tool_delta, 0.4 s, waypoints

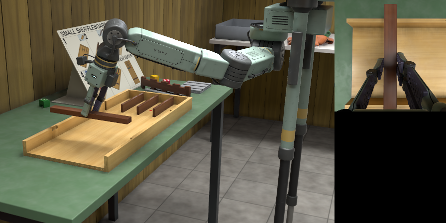R -225 420 1365, -34 93 15, 40 0 92, 27. Base. Camera 543, 0 30 95, 100 -1 0

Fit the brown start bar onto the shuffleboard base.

R493501519500500499474
